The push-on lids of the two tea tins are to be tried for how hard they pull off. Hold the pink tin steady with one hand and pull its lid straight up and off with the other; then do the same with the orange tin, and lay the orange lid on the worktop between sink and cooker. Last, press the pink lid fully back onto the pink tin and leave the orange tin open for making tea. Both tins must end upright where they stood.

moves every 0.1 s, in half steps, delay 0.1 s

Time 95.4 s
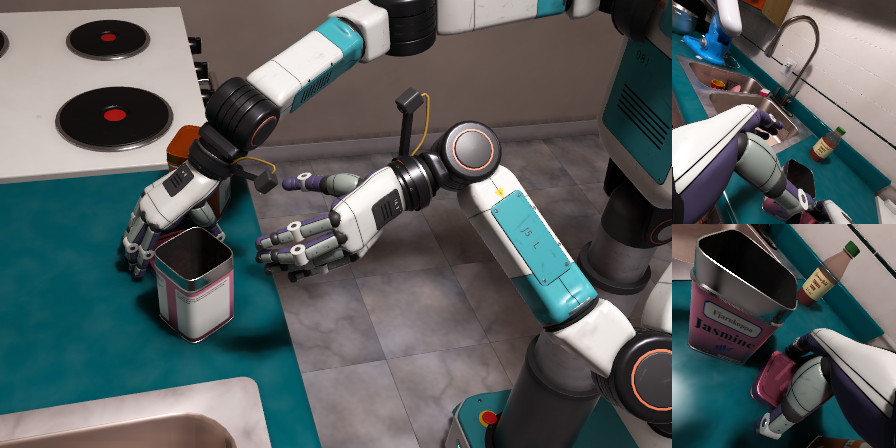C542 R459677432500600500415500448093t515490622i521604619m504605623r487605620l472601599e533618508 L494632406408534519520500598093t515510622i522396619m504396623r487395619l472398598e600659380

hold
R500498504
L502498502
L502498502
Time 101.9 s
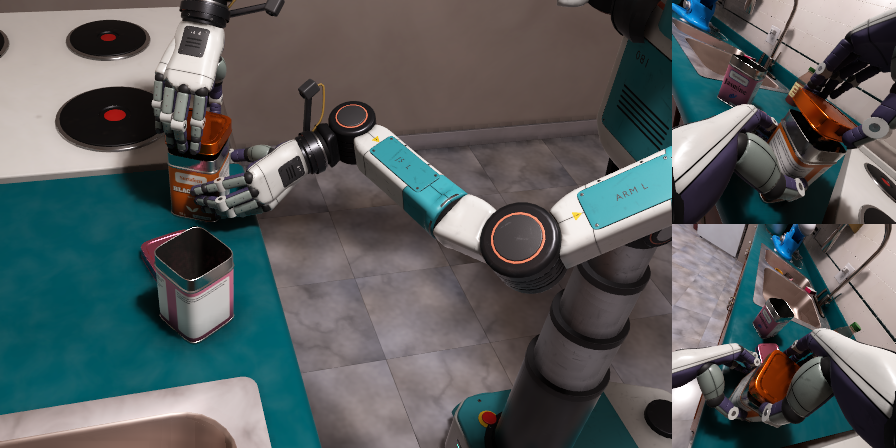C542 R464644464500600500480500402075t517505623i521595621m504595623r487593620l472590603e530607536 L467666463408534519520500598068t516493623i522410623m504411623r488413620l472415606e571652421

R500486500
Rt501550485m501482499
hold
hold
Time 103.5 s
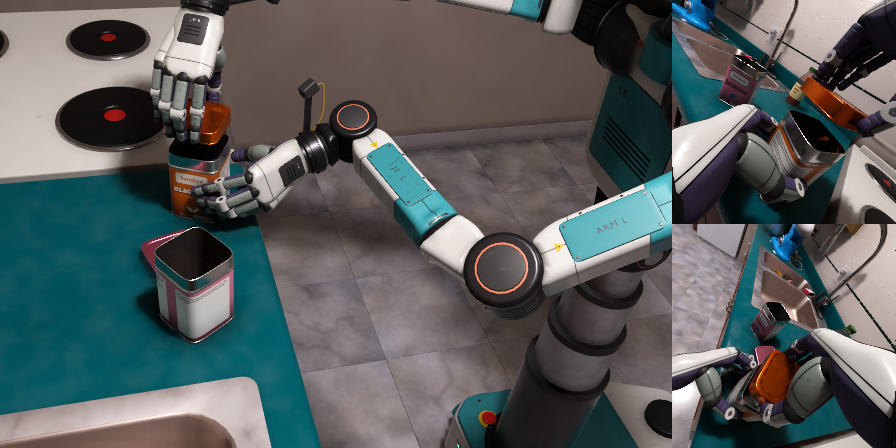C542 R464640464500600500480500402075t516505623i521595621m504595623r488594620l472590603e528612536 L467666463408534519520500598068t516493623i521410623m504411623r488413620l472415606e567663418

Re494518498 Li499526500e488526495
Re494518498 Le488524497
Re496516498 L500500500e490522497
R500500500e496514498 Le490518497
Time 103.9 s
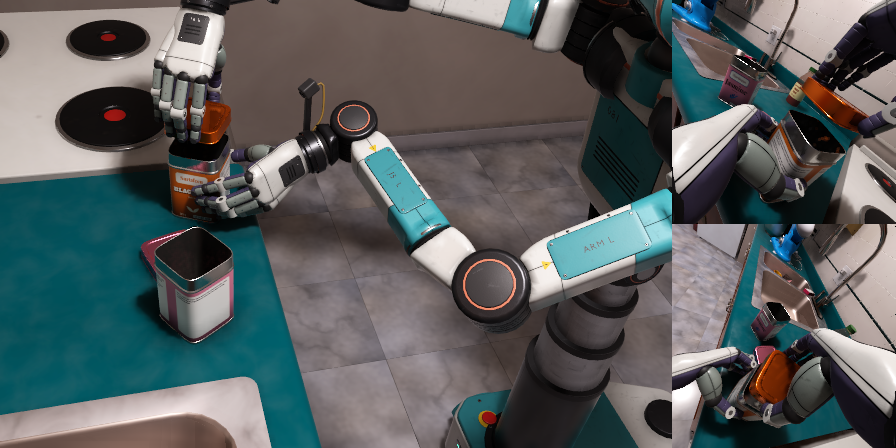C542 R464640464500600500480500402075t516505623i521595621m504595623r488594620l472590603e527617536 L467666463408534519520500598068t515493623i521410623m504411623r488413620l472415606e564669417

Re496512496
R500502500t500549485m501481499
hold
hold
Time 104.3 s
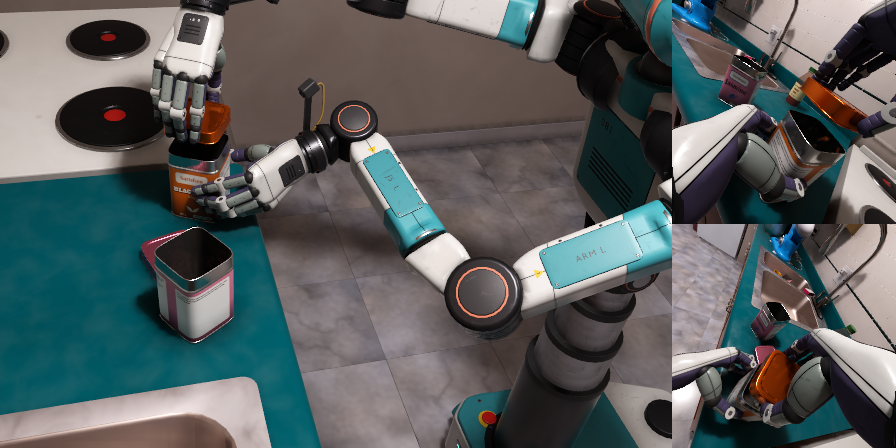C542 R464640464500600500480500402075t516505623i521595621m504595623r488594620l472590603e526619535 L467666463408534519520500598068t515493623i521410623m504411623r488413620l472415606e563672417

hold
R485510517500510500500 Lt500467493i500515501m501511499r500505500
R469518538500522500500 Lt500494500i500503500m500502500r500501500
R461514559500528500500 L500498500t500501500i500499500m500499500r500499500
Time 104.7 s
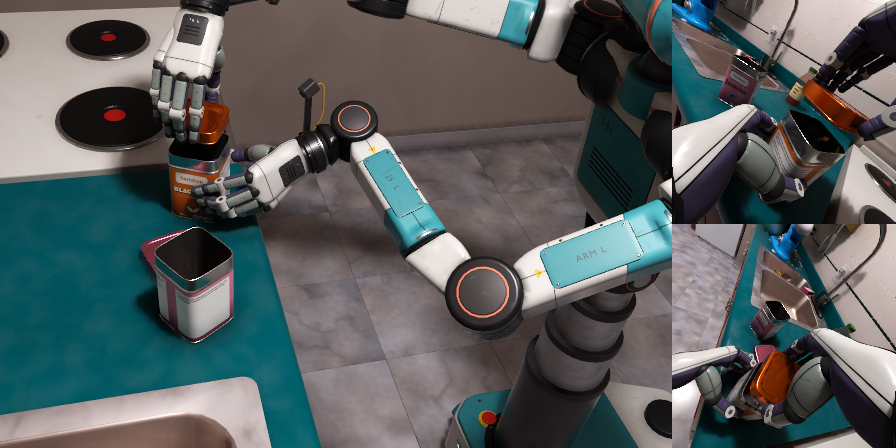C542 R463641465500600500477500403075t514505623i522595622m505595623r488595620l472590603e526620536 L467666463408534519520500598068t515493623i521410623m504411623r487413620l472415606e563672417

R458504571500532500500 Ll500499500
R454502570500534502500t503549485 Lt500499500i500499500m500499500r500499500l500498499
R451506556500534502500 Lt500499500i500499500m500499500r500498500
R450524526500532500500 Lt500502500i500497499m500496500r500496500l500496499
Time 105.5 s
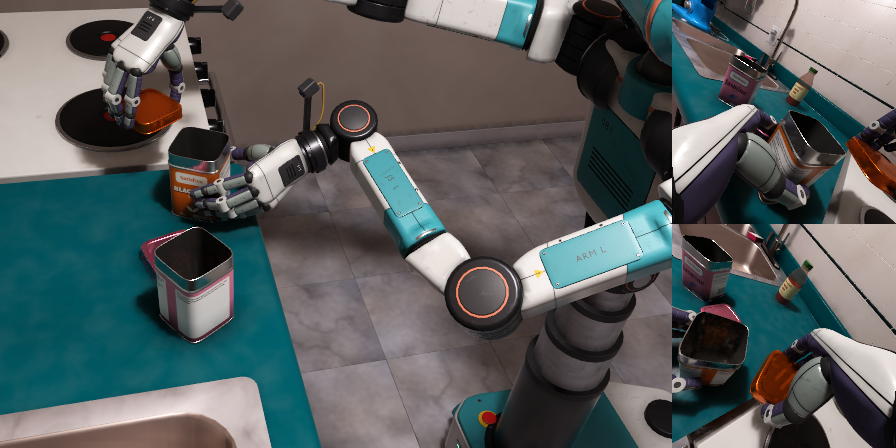C542 R442652479501600500436501423075t515505623i522595622m505595623r488595620l472590603e526622536 L467666463408534519520500598086t515502622i521401620m504403623r487404620l472407603e563672417

R484568447500508502500 L544458478t500505500r500493500l500494497
R490564457 L561456461
R493560467500502502500 L567462443e520504433
R498552480500502500500t504549485i498470501m500480499r500491501 L562468427e527502422
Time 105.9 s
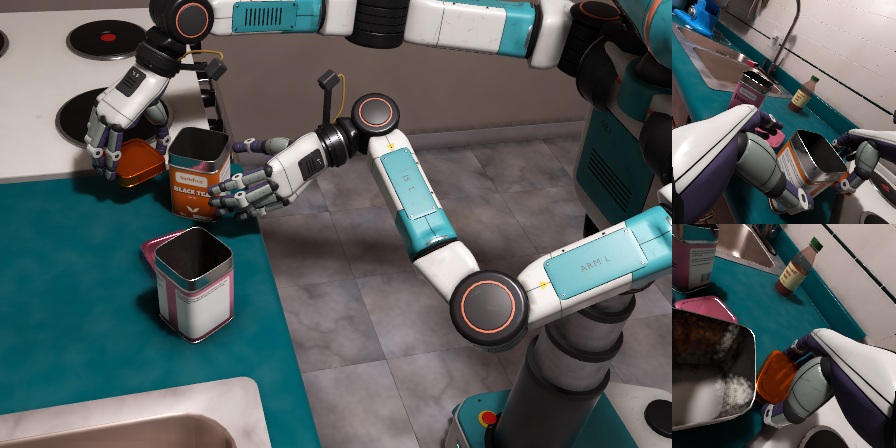C542 R438667468500600500431500428075t515505623i522595622m505595623r488595620l472590603e524628525 L475659458408534519520500598093t515510622i521396619m504395623r487394620l472399599e564673410

R501540490 L557474418e535504419
R500526496 L551482412e541506419
R500514500t502538492i499478502m500485499r501494501l501499501 L546484407e545502417
R500506500t500514499i500493501m500495500r500498500l500500501 L540484405e551498418
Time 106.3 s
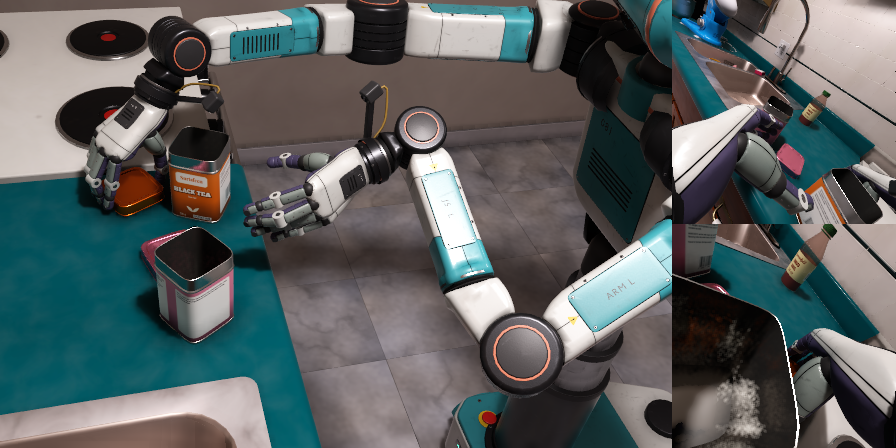C542 R438676465500600500430500428075t516505623i521595621m504595623r487594620l472590603e524633522 L489653441408534519520500598093t515510622i521396619m504395623r487394620l472399599e572674393

Rt499500500i501500500m500501500r500501500 L534482404e555494420
Rt499499500i501500500r500501500l499502499 L530482402e559490423
Ri500501500m501501500r500501500l499504498 L528480402e562484425
Rt500501500m501501500r500502500 L526480402e566480427
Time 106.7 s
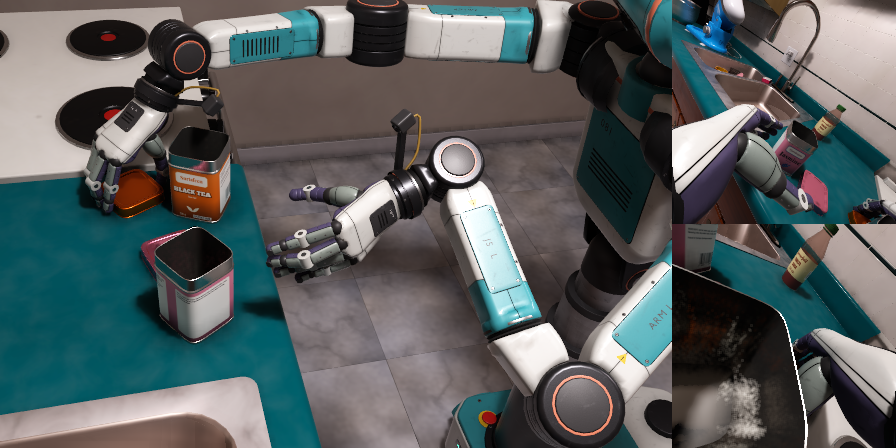C542 R438677465500600500430500428080t516502623i521597621m504596623r487595620l472591604e524633522 L497649420408534519520500598093t515510622i521396619m504395623r487394620l472399599e584672375

Rt500499500i500502499m500503500r500503500l500504498 L524478404e570474432
Rt500494499i500505498m500507500r500507500l500504498 L522474403e572470436
Rt499488499i500506498m500507500l501505497 L524472404e573466442
Rt499488499i500504499m500505500r501504500l501505497 L524474404e577464446
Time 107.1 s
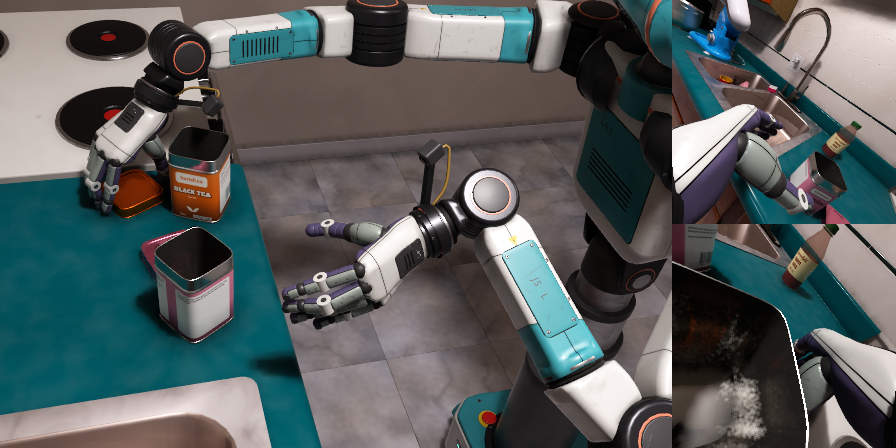C542 R438677465500600500430500428085t516500623i521600620m504600623r487599620l471596602e525633522 L503645398408534519520500598093t515510622i521396619m504395623r487394620l472399599e600667360

Rt500493500r501502500 L524472404e578458452
Rt500498500r500503500l500502499 L524472408e576456458
Rt500501500l500501499 L525470412
L525474422
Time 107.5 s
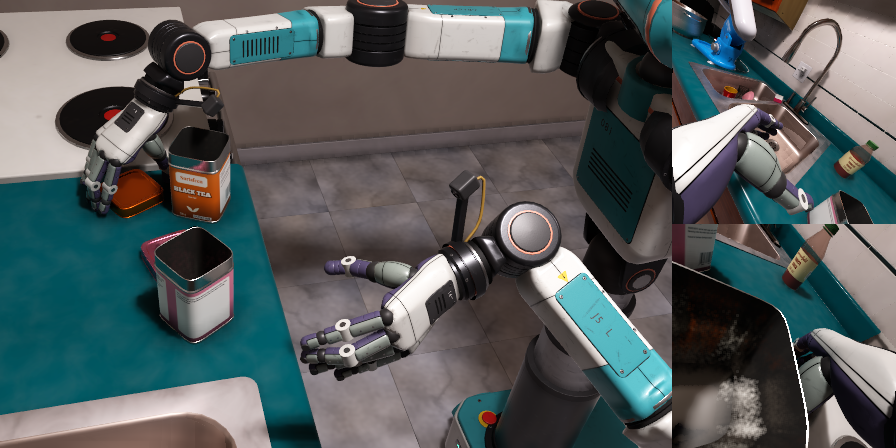C542 R438677465500600500430500428093t515489622i521604619m504605623r488604620l472601599e525633522 L508639377408534519520500598093t515510622i521396619m504395623r487394620l472399599e617658350

L523478436
L520482448
L515486459
L510492479
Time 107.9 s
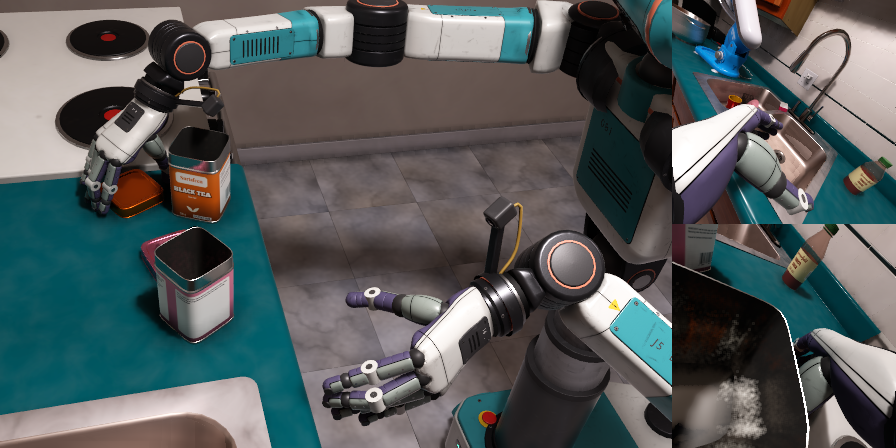C542 R438677465500600500430500428093t515490622i521604619m504605623r487606620l472601599e524633522 L514634362408534519520500598093t515510622i521396619m504395623r487394620l472399599e631649345

L502496494
hold
hold
hold
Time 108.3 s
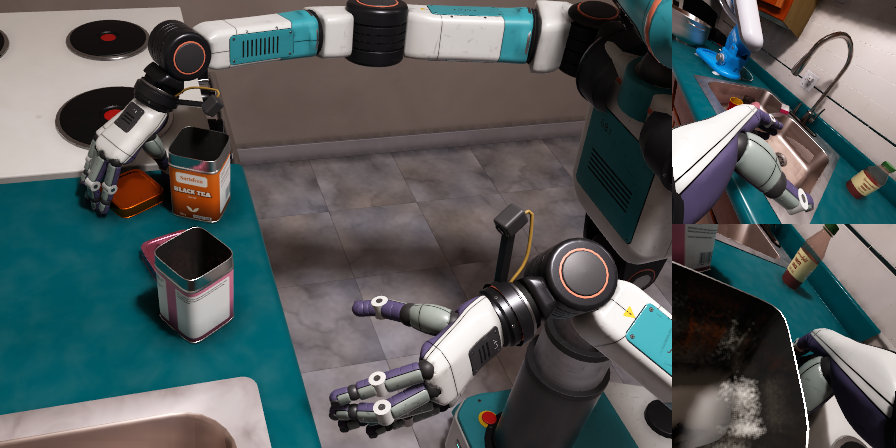C542 R438677465500600500430500428093t515490622i521604619m504605623r487606620l472601599e524633522 L514633360408534519520500598093t515510622i521396619m504395623r487394620l472399599e633648345

R502498500
R502484502 L502500500
R506454504500502500500 L500500500
R513422507500504500500 L500498502
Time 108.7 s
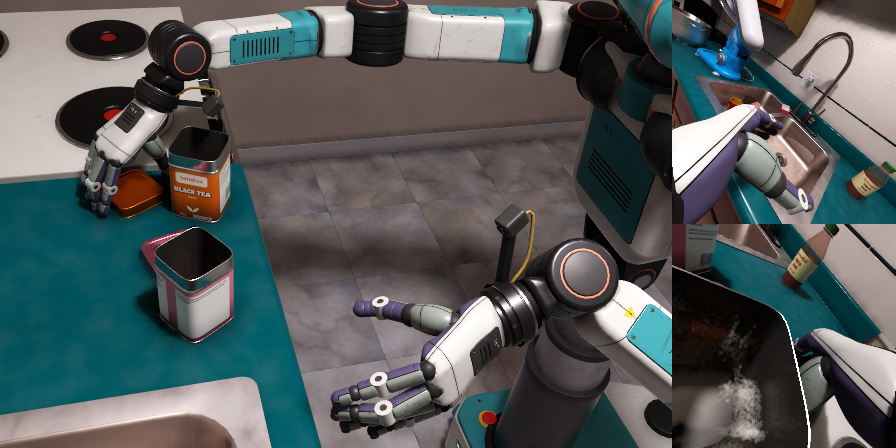C542 R438676465500600500430500428093t515490622i521604619m504605623r487606620l472601599e524633522 L515633359408534519520500598093t515510622i521396619m504395623r487394620l472399599e634648345

R520408506500506500500
R526404504500506500500e504448530
R532404499500506500500 Le504492498
R541408489500508500500 L504498498
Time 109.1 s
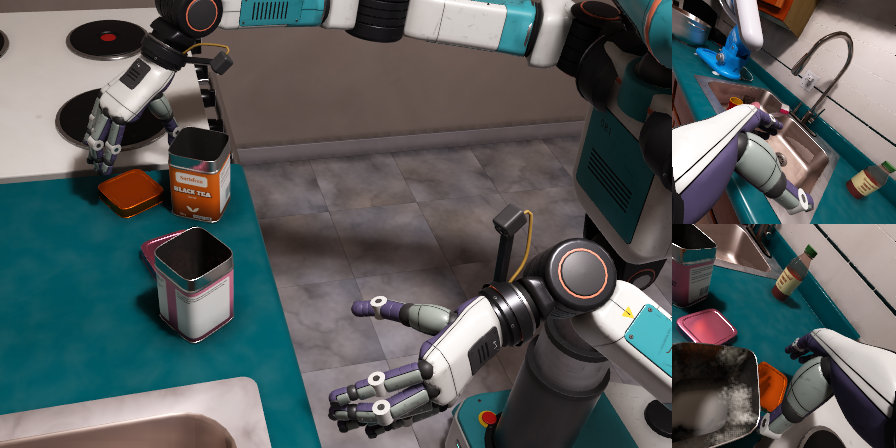C542 R442657466500600500427500431093t515490622i521604619m504605623r487606620l472601599e525623528 L514633360408534519520500598093t515510622i521396619m504395623r487394620l472399599e633648345

R548416478500510500500
R552444458500512500500 L500500500
R549486436500512500500
R540526425500510498500
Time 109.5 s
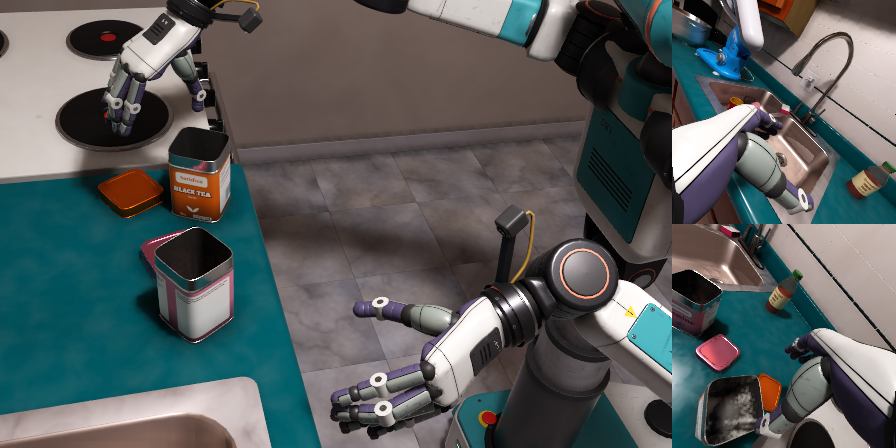C542 R452640461499600500422499437093t515490622i521604619m504605623r487606620l472601599e526614532 L515633359408534519520500598093t515510622i521396619m504395623r487394620l472399599e634647345

R528554426500508498500
R518566433498506500500
R509570439498504500500e497524466
R504566448500504500500
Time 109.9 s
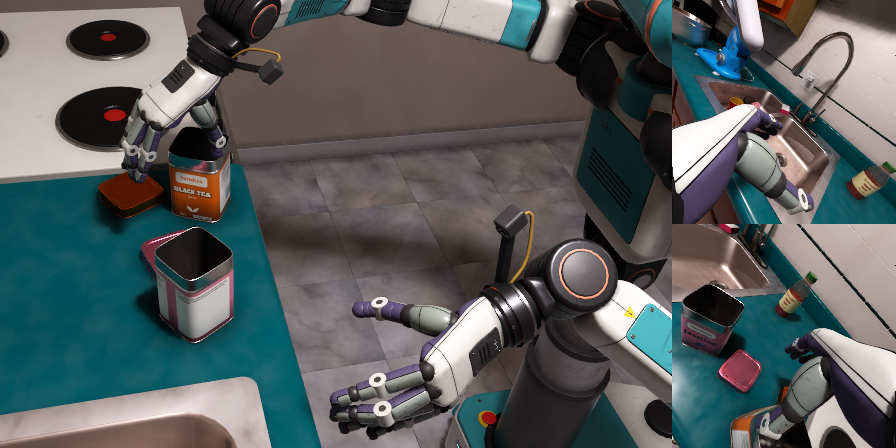C542 R459650445500600500418500442093t515490622i521604619m504605623r487606620l472601599e525618526 L515633359408534519520500598093t515510622i521396619m504395623r487394620l472399599e634647345

R504558456
R503548466
R500538474500502500500
R503522484
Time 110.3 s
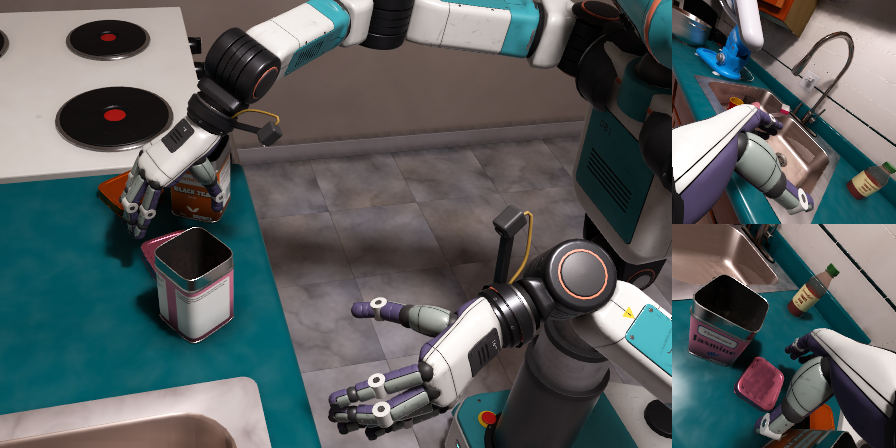C542 R459663435500600500417500444093t515490622i521604619m504605623r487606620l472601599e525623518 L514633359408534519520500598093t515510622i521396619m504395623r487394620l472399599e633647345

R501510492
R498502498 L500500500
hold
hold
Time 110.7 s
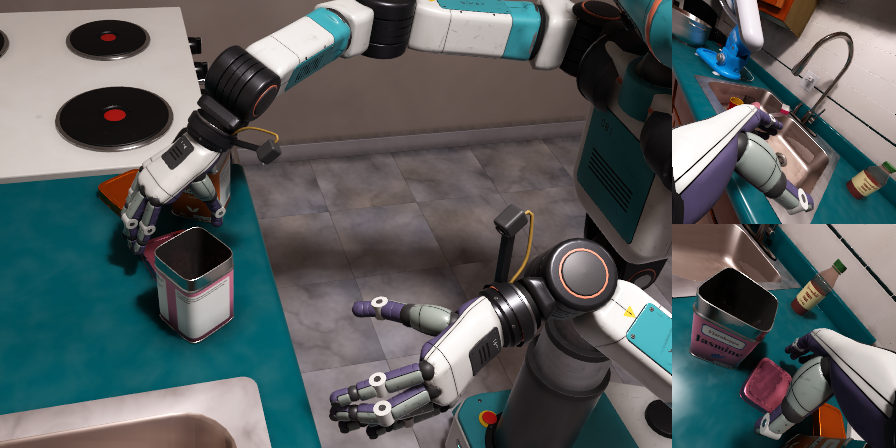C542 R459667433500600500417500445093t515490622i521604619m504605623r487606620l472601599e525625516 L515633359408534519520500598093t515510622i521396619m504395623r487394620l472399599e634647345

R500498500
R500502502 L500500500
R500514500
R500528502500502500500t500502500i500499501m500499500r500498500l500499501
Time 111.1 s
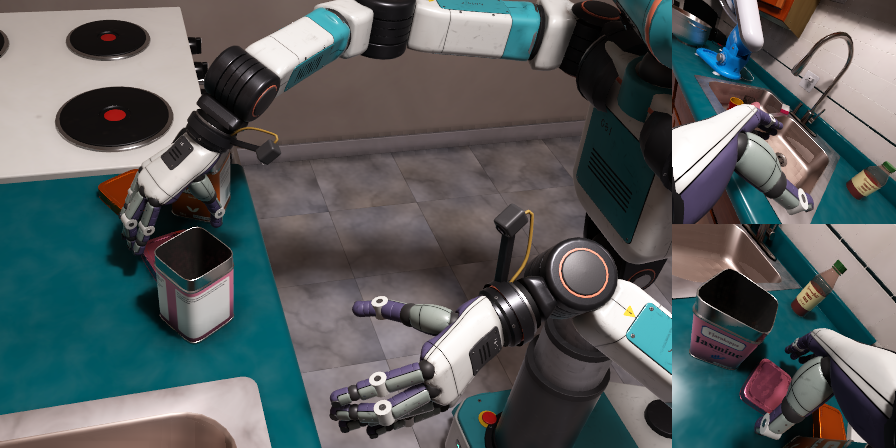C542 R459667433500600500417500445093t515490622i521604619m504605623r487606620l472601599e525625515 L515633359408534519520500598093t515510622i521396619m504395623r487394620l472399599e634647345

R500534500t500505500i500496502m500496500r500495500l500497502 L500498502
R500532500500502500500t500505500
R500526500t500505500i500496502m500496500r500496500l500497502
R500520500t500505500i500495501m500496500r500496500l500496502
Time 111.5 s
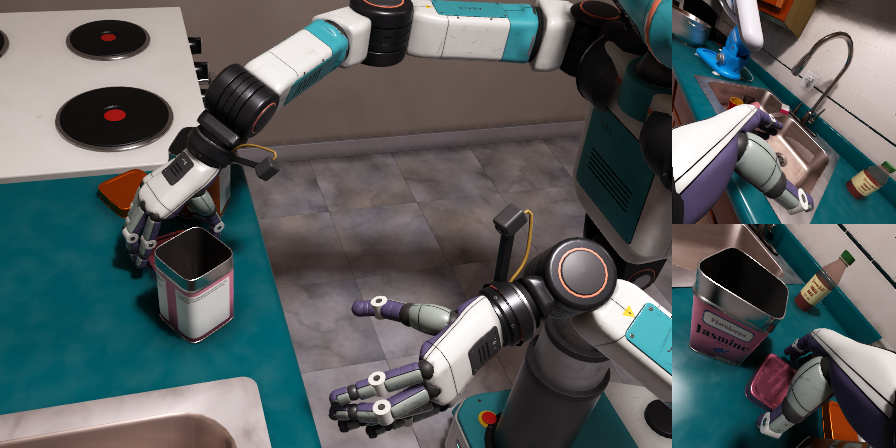C542 R459674433500600500416500446091t515494622i521600620m504602623r487601620l472599600e525628515 L514633360408534519520500598093t515510622i521396619m504395623r487394620l472399599e633647345

R500510500t500505500m500496500r500496500
Rt500505500i500497501m500496500r500496500l500496502
Rt500505500m500496500r500496500l500497502
Rt500505500i500496501m500496500r500496500l500496501
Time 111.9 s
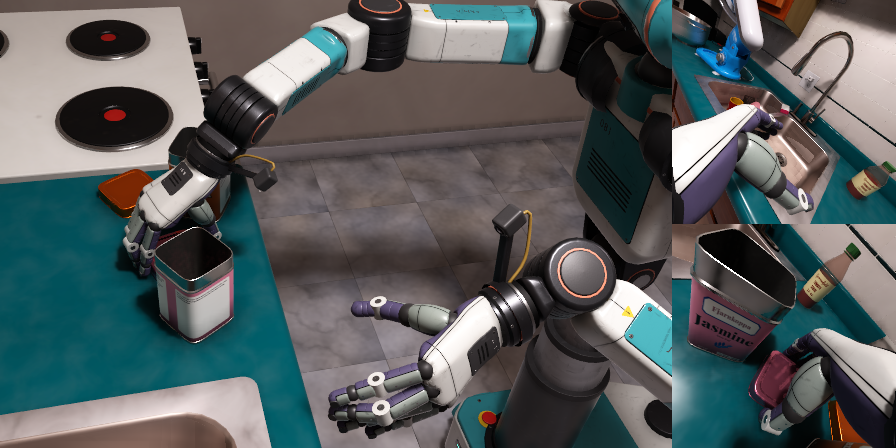C542 R459677433500600500416500446082t515500622i521596621m504597623r487596620l472595602e525630515 L515633359408534519520500598093t515510622i521396619m504395623r487394620l472399599e633647345

R500500500t500499500i500503499m500496500l500496502 L500500500
R500500502t500509501i500496501m500498500r500497500l500499500
Rt501530498i500486502m500493500r500498500 L500498502
Rt503549490i499475502m500488500r500495500 L500498502
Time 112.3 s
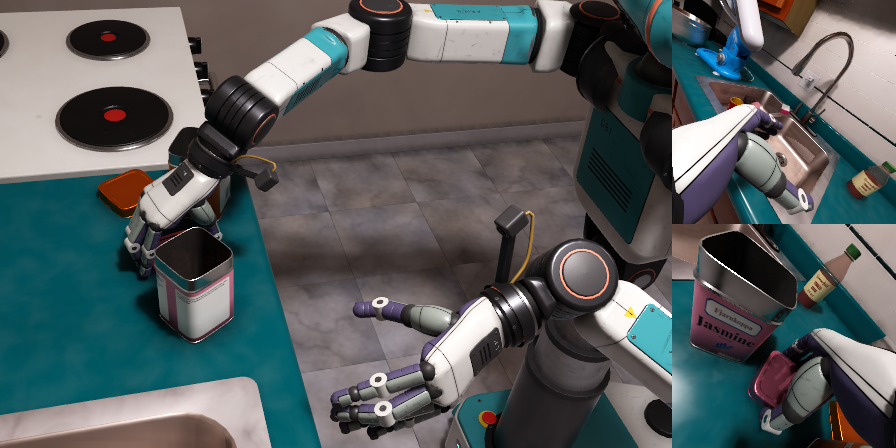C542 R459677433500600500416500446080t515500622i521596621m504594623r487593620l472590604e525630515 L515633359408534519520500598093t515510622i521396619m504395623r487394620l472399599e634647345

Rt503552486i499473501m500485499r501493501
Rt503551486i499471501m500483499r501492501
Rl500499500
hold
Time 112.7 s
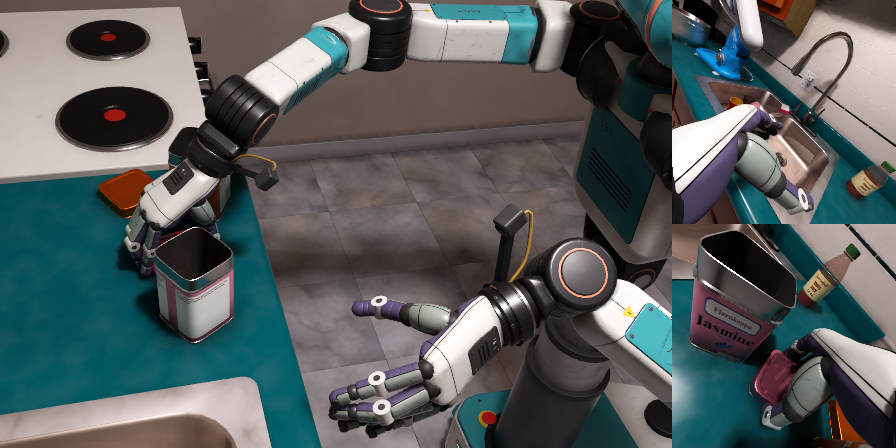C542 R459677433500600500416500446075t516505623i521595621m504595623r487594620l472591603e525630515 L514633360408534519520500598093t515510622i521396619m504395623r487394620l472399599e633647345

hold
hold
hold
hold
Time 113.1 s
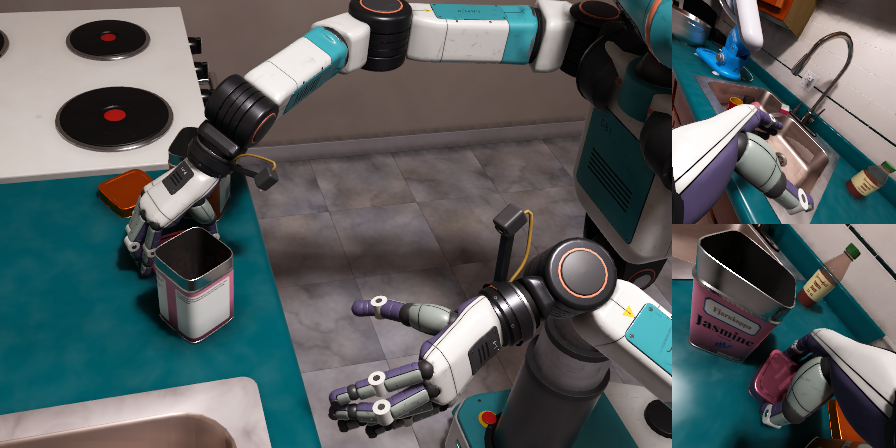C542 R459677433500600500416500446075t516505623i521595622m504595623r487593620l472590603e525630515 L514633360408534519520500598093t515510622i521396619m504395623r487394620l472399599e633647345

hold
R502500496
L504498500
R502502498t501550485
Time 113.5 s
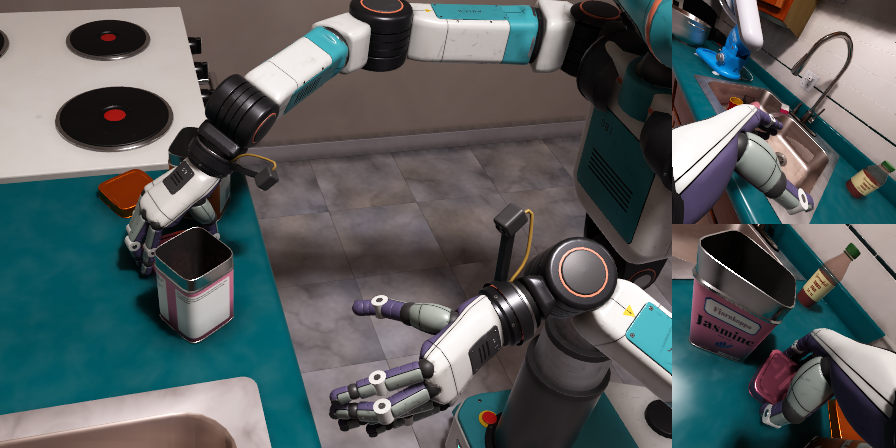C542 R459677433500600500416500446075t516505623i521595621m504595623r487593620l472590603e525630515 L515633360408534519520500598093t515510622i521396619m504395623r487394620l472399599e633647345

L500500498
hold
R500482500
R498450500e502470500
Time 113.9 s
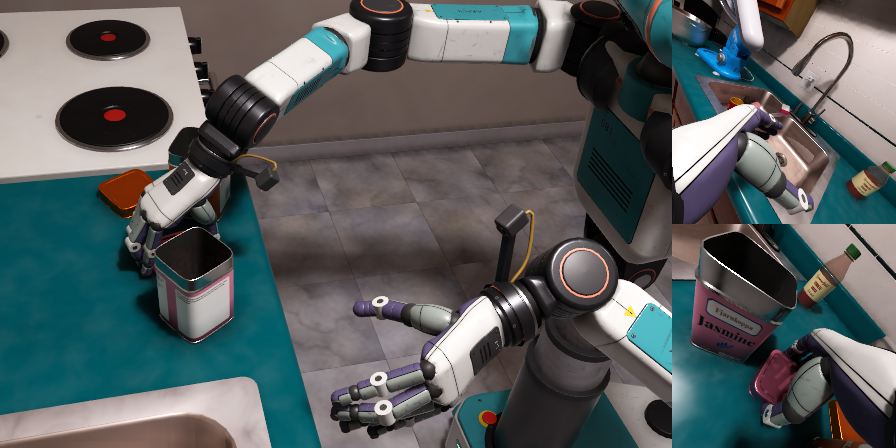C542 R459676433500600501416501446075t516505623i521595621m504595623r487594620l472590603e525630515 L515633360408534519520500598093t515510622i521396619m504395623r487394620l472399599e634647345

R498418502498498502500e500454498 L500498500
R498400502500494502500
R499396494500492500500
R506400476500490500500
